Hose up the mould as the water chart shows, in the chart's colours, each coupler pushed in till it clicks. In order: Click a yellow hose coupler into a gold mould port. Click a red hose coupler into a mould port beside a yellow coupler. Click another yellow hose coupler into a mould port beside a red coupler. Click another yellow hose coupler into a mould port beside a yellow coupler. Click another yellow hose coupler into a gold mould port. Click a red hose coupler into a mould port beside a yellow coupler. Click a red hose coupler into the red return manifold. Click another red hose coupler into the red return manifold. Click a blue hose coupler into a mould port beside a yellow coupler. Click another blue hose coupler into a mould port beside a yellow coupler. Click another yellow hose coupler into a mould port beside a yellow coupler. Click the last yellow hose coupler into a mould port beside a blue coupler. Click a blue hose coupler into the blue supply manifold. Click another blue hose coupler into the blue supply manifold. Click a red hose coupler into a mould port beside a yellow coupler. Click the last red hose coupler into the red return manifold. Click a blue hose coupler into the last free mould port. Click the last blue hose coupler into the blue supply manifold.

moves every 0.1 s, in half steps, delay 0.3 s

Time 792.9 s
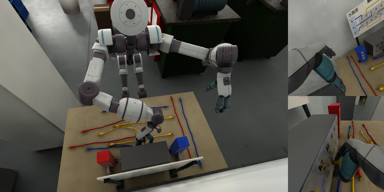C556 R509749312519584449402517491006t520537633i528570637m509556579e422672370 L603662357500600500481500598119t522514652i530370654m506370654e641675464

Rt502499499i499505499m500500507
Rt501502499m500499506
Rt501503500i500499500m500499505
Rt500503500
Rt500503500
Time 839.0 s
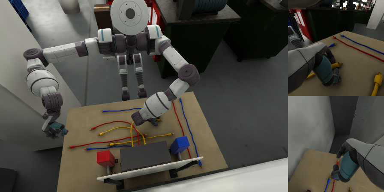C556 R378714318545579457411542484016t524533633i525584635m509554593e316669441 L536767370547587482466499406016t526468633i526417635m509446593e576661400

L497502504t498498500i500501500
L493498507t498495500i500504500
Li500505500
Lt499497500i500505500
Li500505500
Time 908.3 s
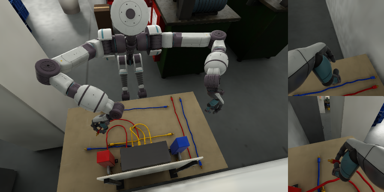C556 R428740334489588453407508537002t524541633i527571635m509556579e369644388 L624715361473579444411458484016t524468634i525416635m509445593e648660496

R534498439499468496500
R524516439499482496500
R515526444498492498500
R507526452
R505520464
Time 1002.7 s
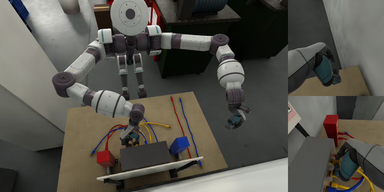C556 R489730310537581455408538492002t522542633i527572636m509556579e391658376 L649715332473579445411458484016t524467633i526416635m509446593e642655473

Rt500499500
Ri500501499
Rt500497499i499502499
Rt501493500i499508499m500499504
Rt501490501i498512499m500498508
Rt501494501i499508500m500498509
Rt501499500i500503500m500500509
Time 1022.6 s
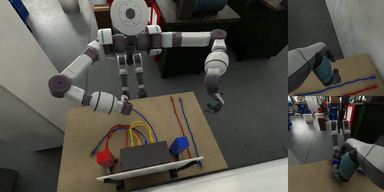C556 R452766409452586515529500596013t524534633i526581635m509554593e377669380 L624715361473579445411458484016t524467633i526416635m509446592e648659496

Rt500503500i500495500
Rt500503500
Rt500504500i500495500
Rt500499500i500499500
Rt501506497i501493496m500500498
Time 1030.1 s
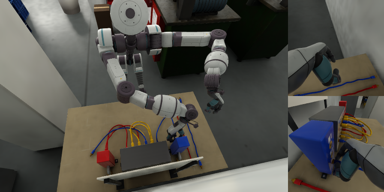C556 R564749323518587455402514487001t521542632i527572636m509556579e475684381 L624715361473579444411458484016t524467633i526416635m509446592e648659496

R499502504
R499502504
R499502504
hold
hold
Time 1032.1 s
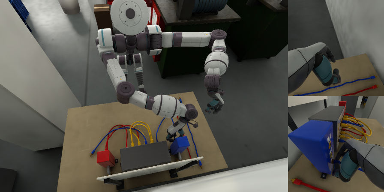C556 R564749323518587455402514487005t522540633i527574636m509556579e475683381 L624715361473579445411458484016t524467633i526416635m509446592e648659496

Rm500501505
hold
hold
Rm499500501
hold
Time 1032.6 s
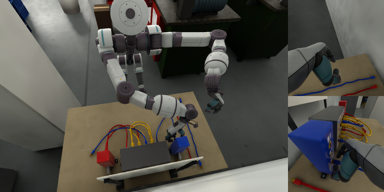C556 R564749323518587455402514487017t524532633i526584635m509554591e475683381 L624715361473579445411458484016t524467633i526416635m509446592e648659496

R500498502m500500501
R497494506
R496486511
R492474519
R488462530
R477452545
R462448552502500498500 L494500499
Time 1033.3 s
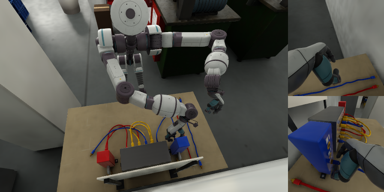C556 R563748324518587455402514487017t524532633i526584635m509555593e474683380 L624715361473579445411458484016t524467633i526416635m509446592e648659496

R437446551e426466474 L480500496500502498500
R415450543503500496500e408428472 L459502492500504498500
R394456531e394386478 L431506487501506496500
R380458520503500496500e392356488 L406508482501508494500
R373462517503500496500e390360501 L384508478501512492500
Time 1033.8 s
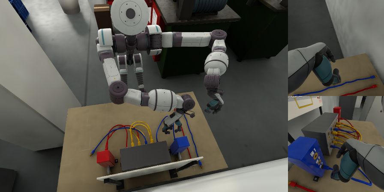C556 R555736335519587455402515487017t524532633i526584635m509555593e462676376 L623715361473579445411458484016t524467633i526416635m509446592e648659495

R371464512505500497500e378390507 L370510475501514492500
R371466506505500497500e381410514 L364508474500514492500
R370474498505500497500e375434517 L364510474500512492500
R370480490503500496500e366458519 L366510475501512492500
R369488483503500494500e362486521 L366512475501514492500
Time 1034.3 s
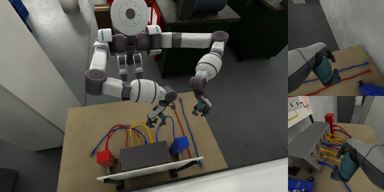C556 R526725341523586454403519486017t524532633i526584635m509555593e434646373 L598717356472580448408463492016t524467633i526416635m509446592e644653480

R370488477e361494526 L367510473500514492500
R370490477503500496500e363500533 L366510475500514492500
R370490477501500496500e364504541 L366510477500512492500
R370490477501500494500e366506550 L366508475500512492500
R370492479501500494500e368524554 L366510475500514492500
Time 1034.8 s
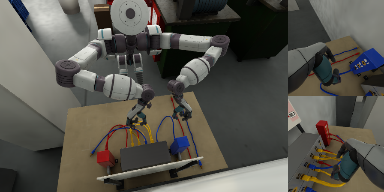C556 R497721339527585455404523486017t524532633i526584635m509555593e400636379 L567720351472582451405469501016t524467633i526416635m509446592e632645454

R370490477501500496500e371534559 L366510475500514492500
R372492478501500496500e377532566 L364510474499514494500
R372490478499500496500e386526574 L364510474497514493500
R372490478499500494500e393526579 L368512475498512491500
R372490478e399530583 L366510475498512491500
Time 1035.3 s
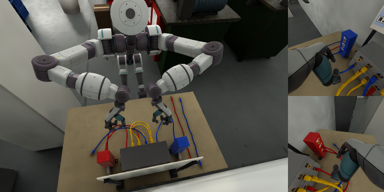C556 R464718333531584456405528485017t524532633i526584635m509555593e365641391 L532723345473584454404476512016t524467633i526416635m509446592e610640427

R370490477499500496500e406530586 L364510474497514493500
R370492477499500494500 L366510475497514493500
R372488478 L366510475497514493500
R372490478501500496500 L366512477497514493500e378510455
R372492478501500496500 L366510475495514493500e375510462
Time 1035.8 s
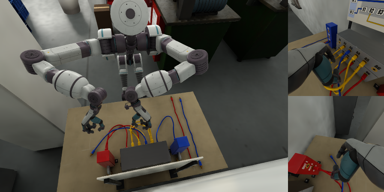C556 R431716327535583457406532485017t524532633i526584635m509555593e338648412 L497725338474586456404483523016t524467633i526416635m509446592e581640406

R370492477499500494500 L366508475495512493500e371510469
R370492479499500494500 L364512476495512493500e379530473
R370488477499500494500e463540564 L362510476495514493500e391570471
R372490478499500496500e483526535 L364512476495514493500e405614474
R378494479499500496500e479532549 L370518475495514495500e408634481
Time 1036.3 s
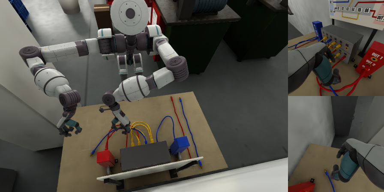C556 R395713320540581458408537485017t524532633i526584635m509555593e321658432 L460729331475587457407491536016t524467633i526416635m509446592e549643395

R392490479499500496500 L383528472495512495500e412632491
R409496487 L405548474494510497500e423630500
R437492488498500498500 L433562475494506499500e440602507
R463498493 L464578477494504499500e460572509
R486498497 L487580481e480564508
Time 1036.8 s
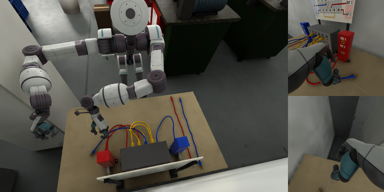C556 R366710315544579458410541484017t524532633i526584635m509555593e314666446 L429732326475587458411497546016t524467633i526416635m509446592e523668390

L500574488e496572509
L505552493e505554507
L505530497e505530505
Le504510501
L500502500
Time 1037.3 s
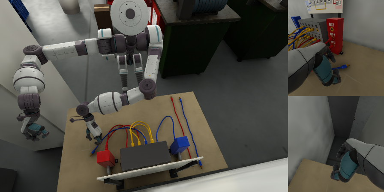C556 R354710313545579458411542483017t524532633i526584635m509555593e313667449 L416749320476587458413500549016t524467633i526416635m509446592e512689392

hold
hold
L500504490
L498508479
L495516464
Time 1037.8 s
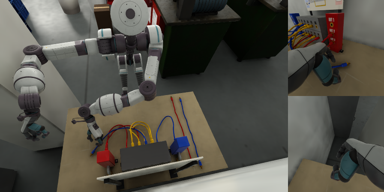C556 R354710313545579458411542484017t524532633i526584635m509555593e313667449 L416754320475587457413500549016t524467633i526416635m509446592e512693392

L494522454500498500500
L494526454
L495530462
L498534477
L498534491
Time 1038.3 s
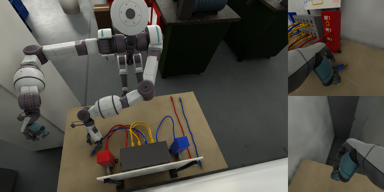C556 R354710313545579458411542484017t524532633i526584635m509555593e313667449 L416757313476587457413500549016t524467633i526416635m509446592e508694393

L500526498
L500516500
L500508500
hold
L500502500500498500500m499500501
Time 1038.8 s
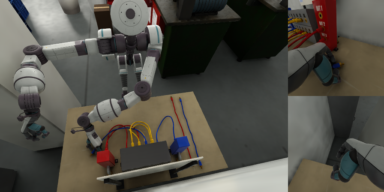C556 R354710313545579458411542484017t524532633i526584635m509555593e313667449 L415765308476587457412500548016t524467633i526416635m509446592e504698395

hold
hold
hold
L500500498t500499500i500501500
L501498496t500496500i500504500
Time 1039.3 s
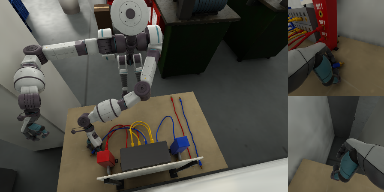C556 R354710313545579458411542484017t524532633i526584635m509555593e313667449 L415766308476587457412500548015t524467633i526416635m508446593e503698395

hold
Lt500496500i501505500
Li501505500
hold
Lt500499500i500504500
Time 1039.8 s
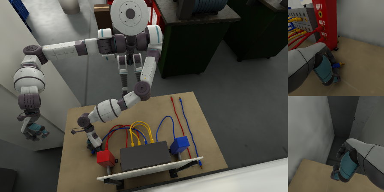C556 R354710313545579458411542484017t524532633i526584635m509555593e313667449 L415766307476587457412500548011t524464633i526419635m508446593e503698395

Lt500498500i500504500
Lt500497500i500504500
Lt500496500i501505500
Lt500497499i500503499m500500499
L500500500t501490495i502509495m501500497
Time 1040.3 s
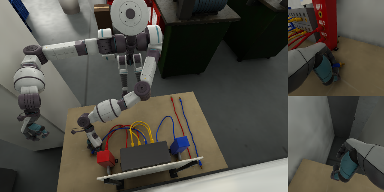C556 R354710313545579458411542484017t524532633i526584635m509555593e313667449 L415766307476587456412500548005t524461633i527426635m508446593e503698395

L500494500t502483491i503516490m501501496
L500484502t503482490i504517489m500500496
L499468508t503480490i504519489m500500496
L499456518m500500496
L497444538m500500496
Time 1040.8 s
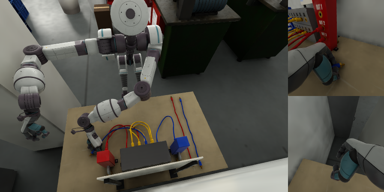C556 R354710313545579458411542484017t524532633i526584635m509555593e313667449 L415765307476587456412500548001t524458633i527428635m509446590e503698395

L494440562t502481490m500500496
L500436586500496500500e534480492
L514434598502492500500m500500496
L529436605504490501500
R500500500 L543436604504488501500e547460489
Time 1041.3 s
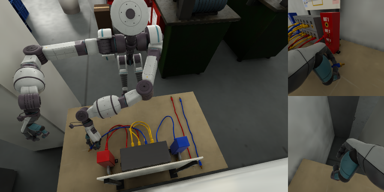C556 R354710313545579458411542484017t524532633i526584635m509555593e313667449 L414754315476587456412500548000t525458633i527428635m509446584e508692393

L556438600504484501500m500499498e551446489
L568440592504482501500e555428490
L584452581504482501500e562436494
L597464569504480501500e570434497
L611476558506478501500e583434502
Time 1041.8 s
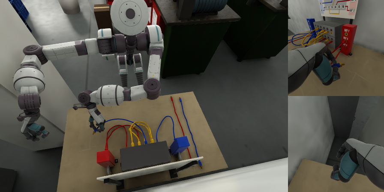C556 R354710313545579458411542484017t524532633i526584635m509555593e313667449 L423737341478586454408498540001t525458633i527428635m509446580e520684390

L623484548506478501500e588408509
L630488543506478501500e586378518
L633488541506478501500e578354531
L632488543506476501500e571350542
L633488541506476503500e565356553
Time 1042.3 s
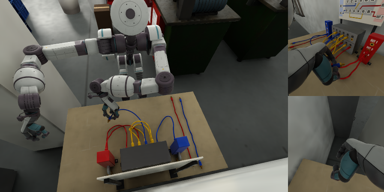C556 R354710313545579458411542484017t524532633i526584635m509555593e313667449 L448728358483586452403494524001t525458633i527428635m509445579e540666390

L631490537506476503500e578400551
L629490529506478503500e602460544
L628496512506480501500e617510537
L630502492504482501500
L628506471504484503500
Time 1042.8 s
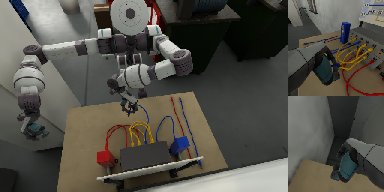C556 R354710313545579458411542484017t524532633i526584635m509555593e313667449 L481726369489587451401491506001t525458633i527428635m509445579e559632401

L622504456502484502500
L622506448502486500500
L623508444500486500500e580510550
L623508444500486502500e572508550
L621508443500486502500e568510550
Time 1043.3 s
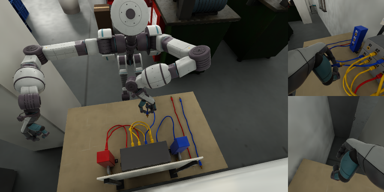C556 R354709313545579458411542484017t524532633i526584635m509555593e313667448 L514726365494588452401488491001t525458633i527428635m509445579e589635412

L616510445500488502500e557516543
L609512441498488502500e546518535
L589520440498490500500e527520517
L567528437498494500500e510520502
L538534438
